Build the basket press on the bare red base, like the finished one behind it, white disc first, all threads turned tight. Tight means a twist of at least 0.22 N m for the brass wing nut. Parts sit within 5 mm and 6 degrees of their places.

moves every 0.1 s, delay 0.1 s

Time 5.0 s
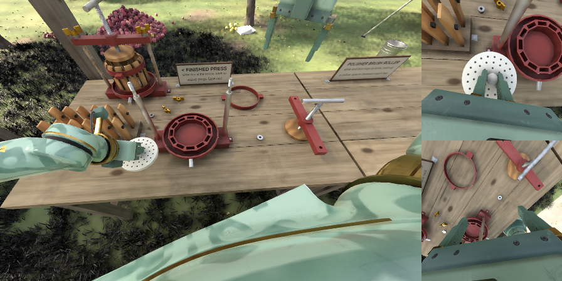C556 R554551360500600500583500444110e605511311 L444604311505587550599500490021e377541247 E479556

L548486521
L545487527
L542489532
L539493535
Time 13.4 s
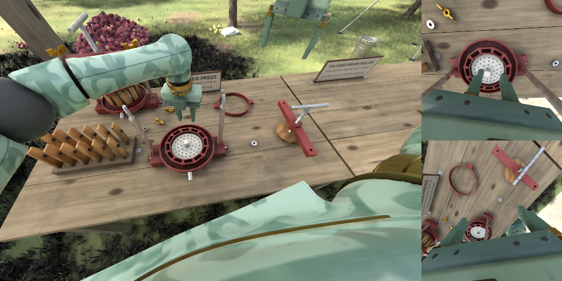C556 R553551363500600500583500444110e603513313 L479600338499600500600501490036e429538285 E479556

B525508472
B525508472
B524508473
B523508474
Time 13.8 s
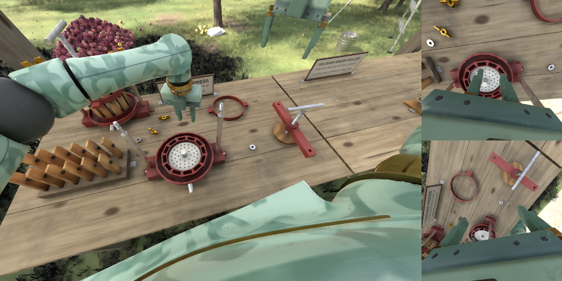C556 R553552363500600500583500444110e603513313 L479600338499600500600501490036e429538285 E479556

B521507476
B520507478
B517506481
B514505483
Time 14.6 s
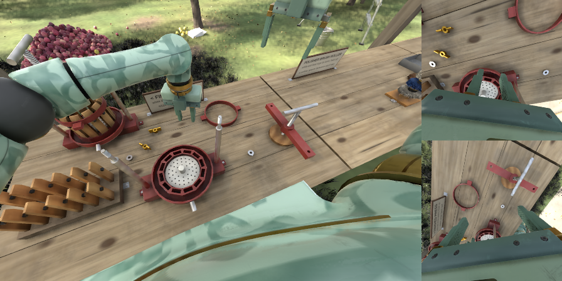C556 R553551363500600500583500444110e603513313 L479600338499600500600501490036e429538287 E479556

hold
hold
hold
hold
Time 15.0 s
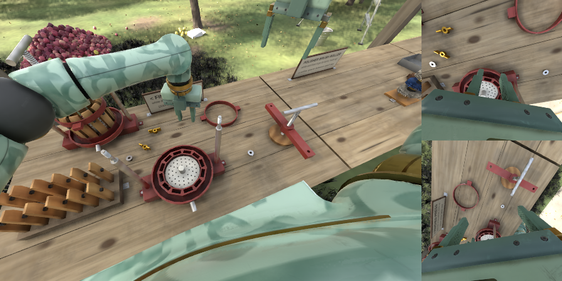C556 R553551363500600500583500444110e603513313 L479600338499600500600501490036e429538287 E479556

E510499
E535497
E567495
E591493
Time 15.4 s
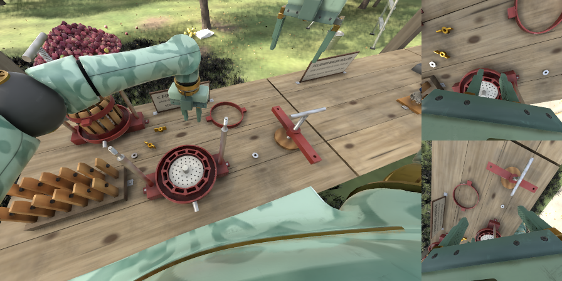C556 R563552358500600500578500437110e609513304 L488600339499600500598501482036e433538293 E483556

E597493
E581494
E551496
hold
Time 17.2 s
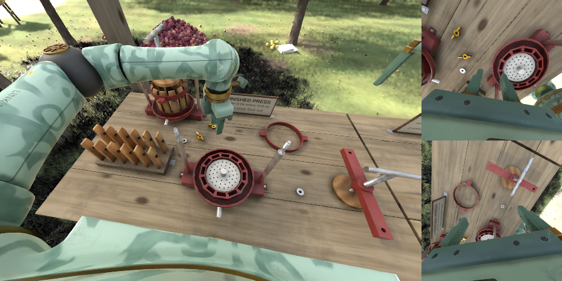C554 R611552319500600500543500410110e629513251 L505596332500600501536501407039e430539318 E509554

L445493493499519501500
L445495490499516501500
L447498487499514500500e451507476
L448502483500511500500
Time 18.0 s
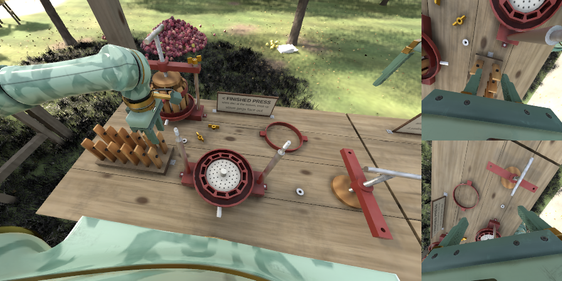C554 R611552319500600500543500410110e630513251 L455595321500600501489501401043e387543297 E509554

L489519494499501500500
L497512498
hold
hold
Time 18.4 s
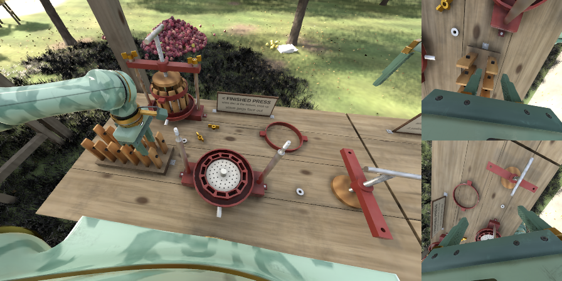C554 R611552319500600500543500410110e629513251 L448603317500600500486500401043e381547290 E509554

hold
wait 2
L501500500
hold
hold
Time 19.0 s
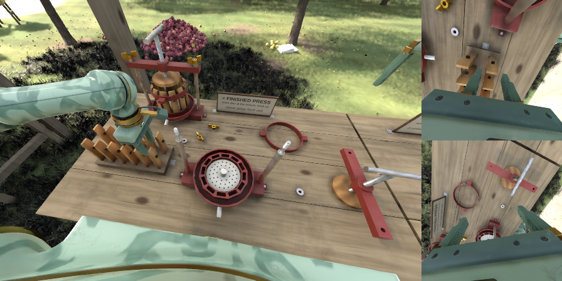C554 R611552319500600500543500410110e629513251 L448603317500600500486500401043e381547290 E509554

hold
L500506499501500500500
L500514498
L499519499
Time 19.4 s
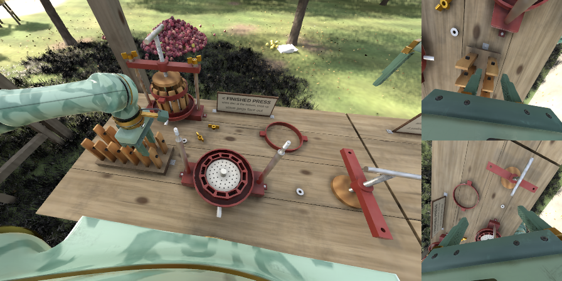C554 R611552319500600500543500410110e629513251 L448605317500600500486500401043e381547290 E509554

L499522499
L500520499
L500515500
L500508500
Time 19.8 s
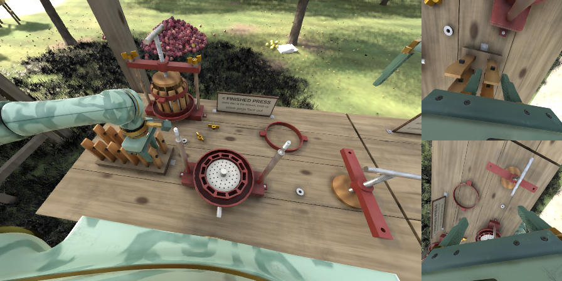C554 R611552319500600500543500410110e630513251 L448614317500600500486500401043e381552290 E509554

hold
hold
L500499499500500500460
L500499499500500500460
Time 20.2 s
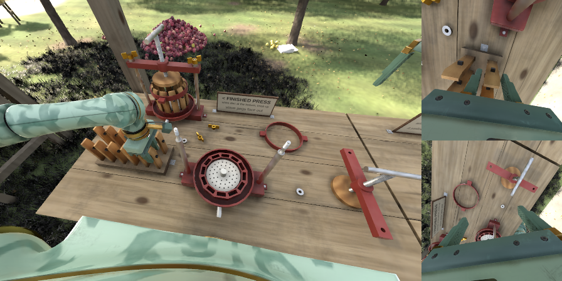C554 R611552319500600500543500410110e629513251 L448616317500600500486500401043e381553290 E509554

L500500500500500500468
hold
L500498500
L500491500
L500482500
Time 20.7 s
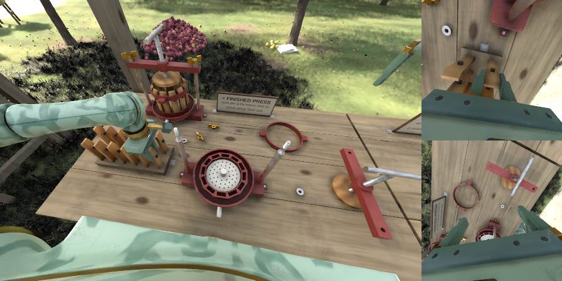C554 R611552319500600500543500410110e629513251 L448615317500600500486500401029e381553290 E509554

L501474499
L505467501
L517463505
L530463509
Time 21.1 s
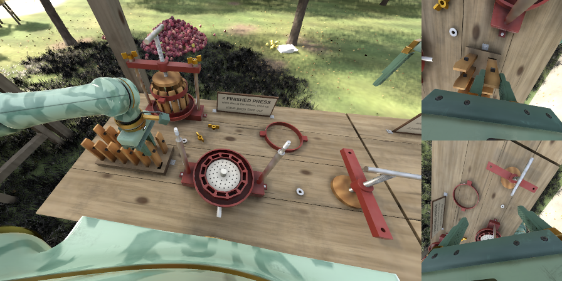C554 R611552319500600500543500410110e630513251 L449604317500600501486501401029e382548291 E509554

L539466511
L543471510
L546476506
L548481501
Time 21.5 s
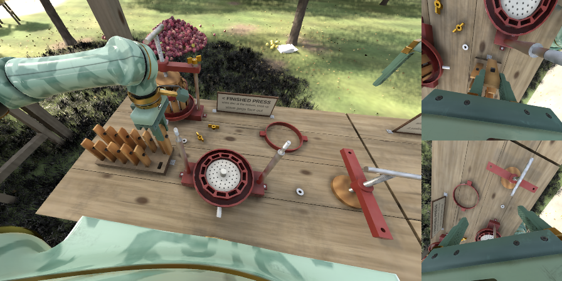C554 R611552319500600500543500410110e629513251 L465590322500600500486500401029e395540304 E509554

L551488494
L551494489
L551497485
L550500482e548498512
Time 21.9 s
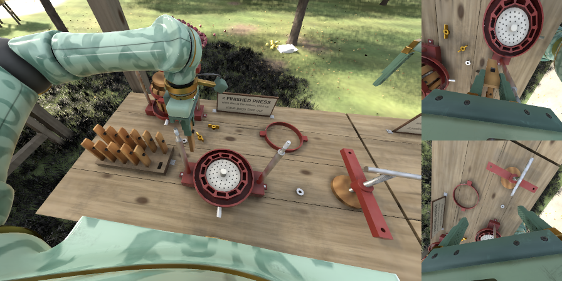C554 R611552319500600500543500410110e629513251 L487584320500600500486500401029e416533315 E509554

L549502479e549502509
L548504477
L547506476
L546508476
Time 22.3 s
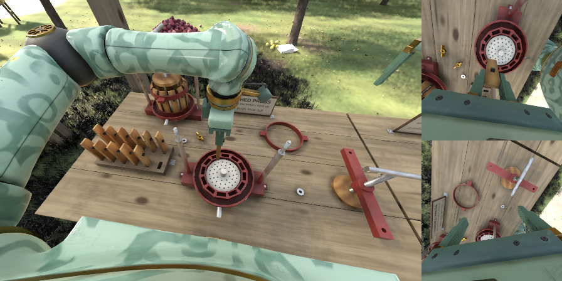C554 R611552319500600500543500410110e629513251 L509584311500600500486500401029e438532319 E509554

L544515478
L538522481
L523523488e522521496
L507519496
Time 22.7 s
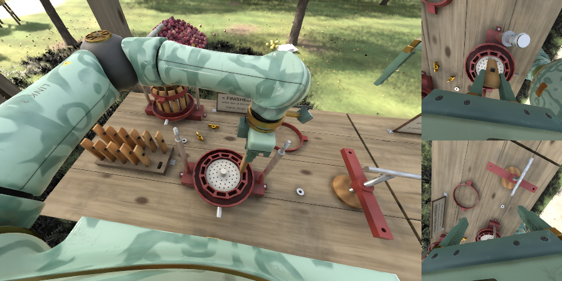C554 R611552319500600500543500410110e629513251 L529591302500600500486500401029e458534317 E509554

L500511499
L499504500
hold
hold
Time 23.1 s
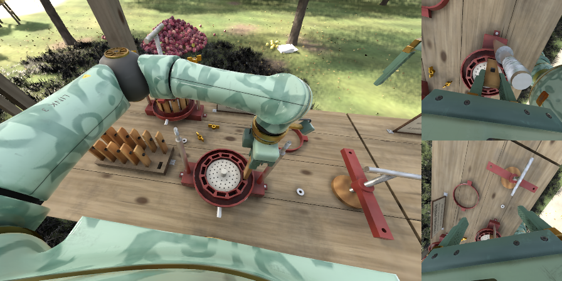C554 R611552319500600500543500410110e630513251 L531596301501600500486500401029e460539317 E509554

L499502500
L499504500
L499506500
L500509500
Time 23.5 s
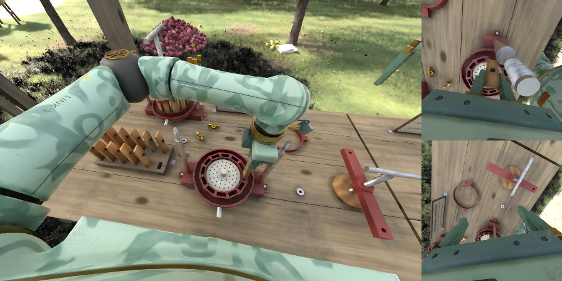C554 R611552319500600500543500410110e629513251 L531597301501600500486500401029e460540317 E509554

L500511500
L499512499
L499512499
L500510500
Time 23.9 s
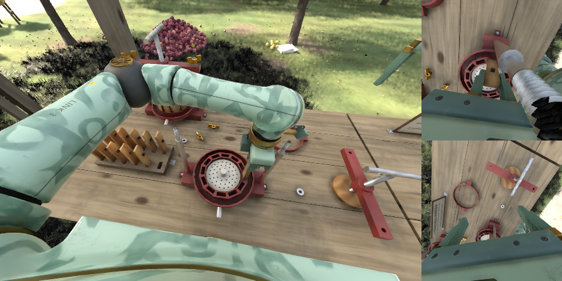C554 R611552319500600500543500410110e629513251 L530602301501600500486500401029e460544317 E509554

L500505500
hold
hold
L500500500500500500513
hold
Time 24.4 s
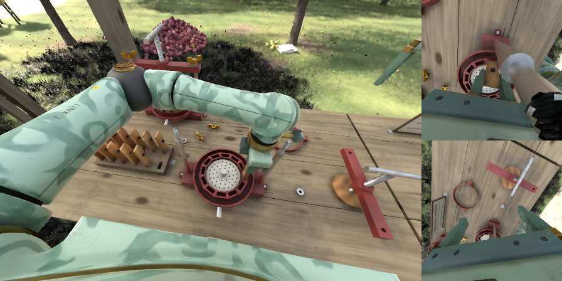C554 R611552319500600500543500410110e629513251 L530605301501600500486500401029e460546316 E509554

hold
hold
L500495499
L500487499
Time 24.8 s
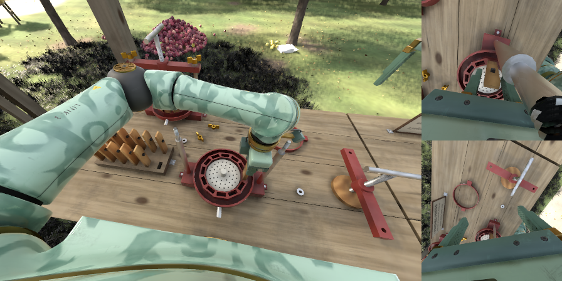C554 R611552319500600500543500410110e629513251 L530605301501600500486500401042e460546316 E509554

L498475500
L496462501
L488458506e486472503
L475463513
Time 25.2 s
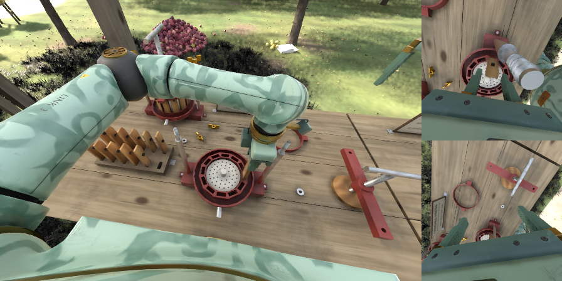C554 R611552319500600500543500410110e629513251 L530594301501600500486500401042e459537317 E509554

L464474519
L457485523
L455494524
L454499525e453507499
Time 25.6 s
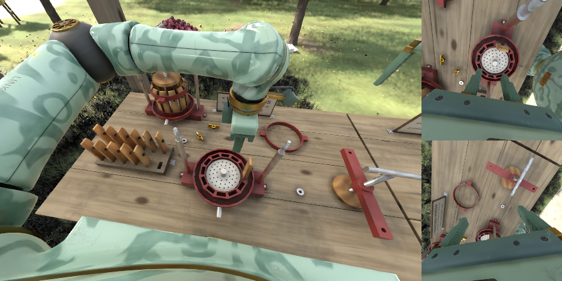C554 R611552319500600500543500410110e629513251 L515582309501600500486500401042e443530319 E509554

L453502525
L453504524
L453506522
L453507521500500500500
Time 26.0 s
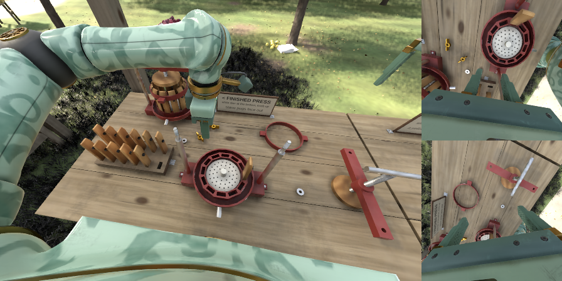C554 R611552319500600500543500410110e629513251 L498582319501600500486500401042e423533317 E509554

L452508519
L451510516
L453514513e463516480
L454518512e468518479
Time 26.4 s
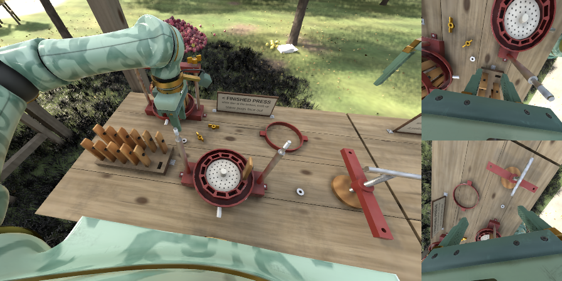C554 R611552319500600500543500410110e629513251 L474586328501600500486500401042e404538310 E509554

L456523510500500501500
L461528509
L471528507
L485523504
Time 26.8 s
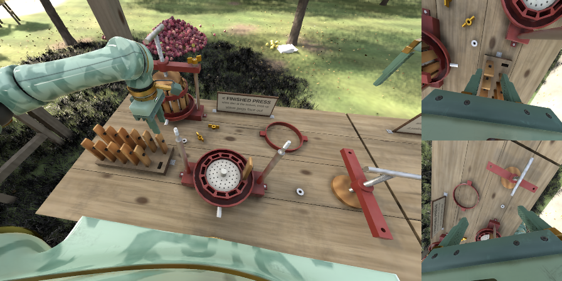C554 R611552319500600500543500410110e630513251 L455597333501600500486500401042e390546300 E509554

L495514501
L499506500
hold
hold
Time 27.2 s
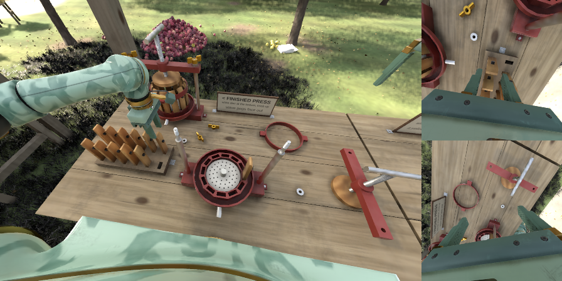C554 R611552319500600500543500410110e629513251 L450604334500600500486500401042e388550297 E509554

L501505499500500501500
L501512499
L501518499
L500522499
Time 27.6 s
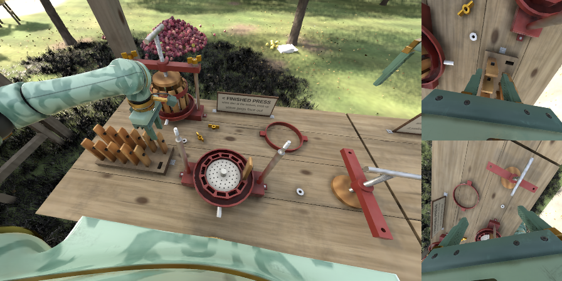C554 R611552319500600500543500410110e629513251 L451606334499600500486500401042e389551298 E509554

L500519499
L500514500501500500460
L500507500501500500460
L500502499500500500466
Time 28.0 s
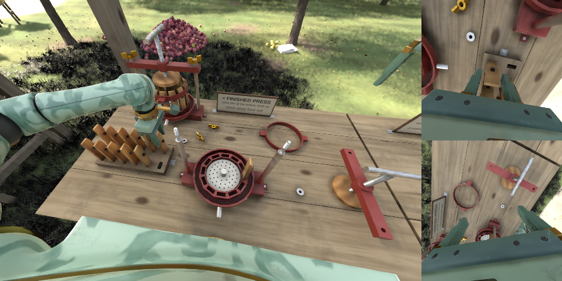C554 R611552319500600500543500410110e629513251 L451615334499600500486500401034e389555297 E509554

hold
L500499499
L500492500
L500481500500501500500
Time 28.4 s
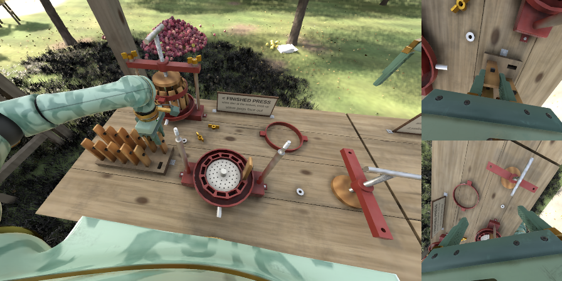C554 R611552319500600500543500410110e629513251 L451615334499600500486500401029e389555297 E509554

L502471498500505500500
L505464498500513500500
L511460497500528500500
L517457495499542501500
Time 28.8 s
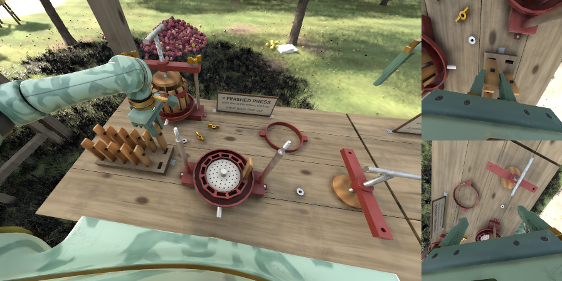C554 R611552319500600500543500410110e629513251 L452601334500600501471501404029e389550298 E509554

L520457495499548501500
L520460495500549500500
L521463493500549499500
L522467490499549500500
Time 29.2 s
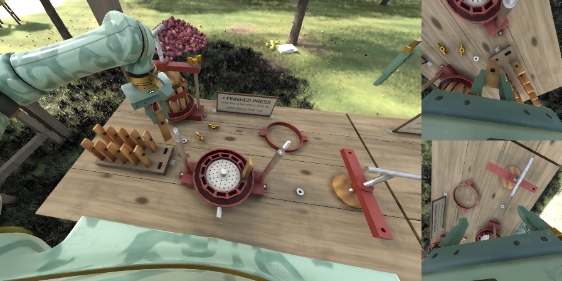C554 R611552319500600500543500410110e629513251 L461583331499600501414500449029e395543304 E509554

L526473486499548500500e522493514
L529478483500548500500e524492514
L533487477500549500500e527492514
L537496472500548500500e531496514
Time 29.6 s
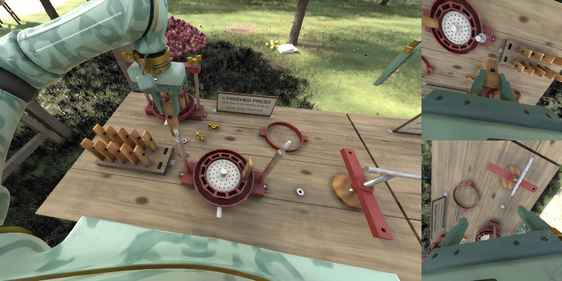C554 R611552319500600500543500410110e629513251 L471573326500600500401500512029e404538310 E509554

L536505470500548499500e531503512
L532514471499548499500e530512510
L525523475499548500500e525522507
L518529481500548500500e520531503
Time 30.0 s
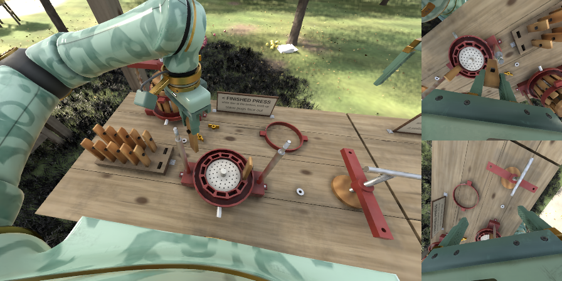C554 R611552319500600500543500410110e629513251 L489576312500600500444500583029e418539316 E509554

L512536485500548499500e513539498
L507540488499544499500e507543494
L503533494500528499500
L501524497500512500500
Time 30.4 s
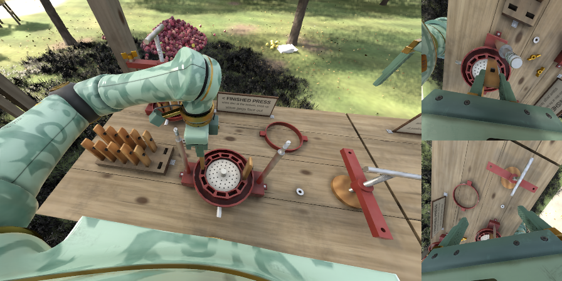C554 R611552319500600500543500410110e629513251 L493592306500600499508501600029e425555315 E509554

L500512499
hold
L500499499500500500500
hold
hold
